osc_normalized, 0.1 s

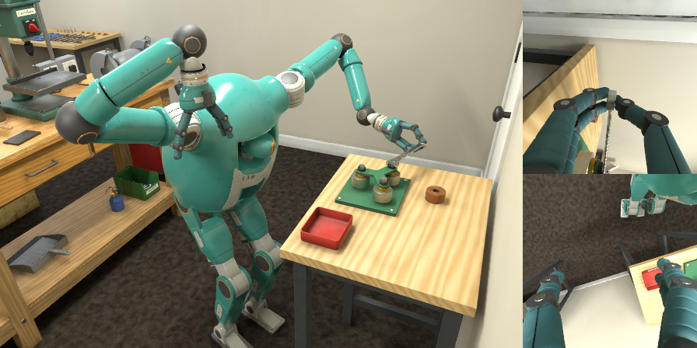R 280 -300 1161, 0 0 -100, 0 100 0, 126, tips 0 -75 146, 12 74 147, -12 74 147. L 489 442 938, 99 -9 -14, 14 1 99, 0, tips 0 8 144, 12 -8 146, -12 -8 146. Base. Camera 1034 -833 1591, -63 60 -50, 71 70 -5

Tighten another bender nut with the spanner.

[0.000, 0.000, 0.000, 0.000, 0.000, 0.000, -1.00, 0.000, 0.000, 0.000, 0.000, 0.000, 0.000, 0.000, 0.000, 0.000, 0.047, -0.003, 0.002, -0.002, -0.006, -0.063, 1.00, 0.000, 0.000, 0.000, 0.000, 0.000, 0.000, 0.000, 0.000, 0.000, 0.000, 0.000, 0.000]
